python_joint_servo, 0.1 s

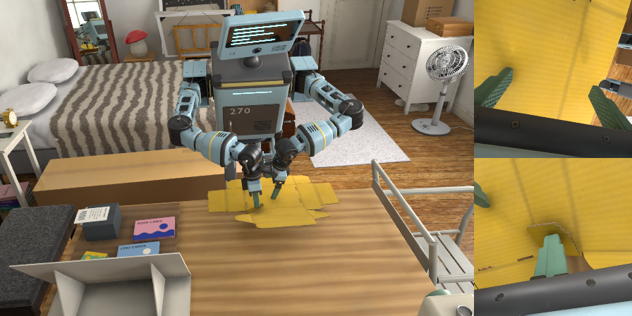R joints 107 14 -90 75 81 -78 -28, 579 -27 854, 8 11 -99, 100 -2 8, 0. L joints 112 26 -103 99 99 -68 -20, 438 52 829, -21 -21 -95, -98 1 21, 110. Torso joints 408. Base. Camera 1683 -152 1767, -84 4 -54, 7 100 -3
right.servo_j([1.875, 0.244, -1.568, 1.305, 1.416, -1.361, -0.491])
right.gripper.move(0.000)
left.servo_j([1.946, 0.461, -1.795, 1.731, 1.731, -1.186, -0.350])
left.gripper.move(0.110)
torso.move(0.408)
base.move(0.000, 0.000, 0.000)

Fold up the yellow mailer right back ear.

right.servo_j([1.872, 0.240, -1.567, 1.298, 1.412, -1.359, -0.493])
left.servo_j([1.935, 0.455, -1.796, 1.715, 1.743, -1.189, -0.367])
